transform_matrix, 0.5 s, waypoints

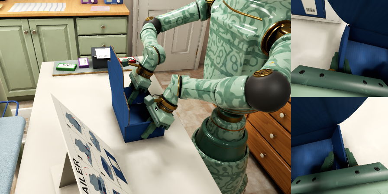R 526 2 36, 47 3 -88, 6 -100 0, 37. L 509 208 26, 52 3 -85, 6 -100 0, 9. Base. Camera 691 795 606, -24 -79 -57, -97 25 6
right matrix: 0.880 0.060 0.472 0.526 0.052 -0.998 0.030 0.002 0.473 -0.002 -0.881 0.036; gripper: 0.037
left matrix: 0.850 0.058 0.524 0.509 0.048 -0.998 0.033 0.208 0.525 -0.003 -0.851 0.026; gripper: 0.009
base: 0.000 0.000 0.000

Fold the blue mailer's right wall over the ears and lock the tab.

right matrix: 0.857 0.056 0.512 0.526 0.051 -0.998 0.024 -0.008 0.512 0.006 -0.859 0.028; gripper: 0.013
left matrix: 0.846 0.057 0.531 0.509 0.047 -0.998 0.033 0.207 0.532 -0.003 -0.847 0.024; gripper: 0.000
